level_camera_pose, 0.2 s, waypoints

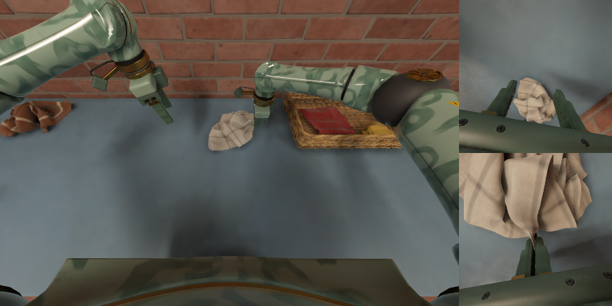R 111 449 448, 0 99 11, 6 -11 99, 3. L -181 301 349, 17 98 4, -27 1 96, 60. Base. Head 0 56. Camera 498, 0 83 56, 100 0 0
R528612362500599511506489599003 L455575337517598504473501596060 B500500500 E500500

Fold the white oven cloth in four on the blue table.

R529606360497600509508491599001
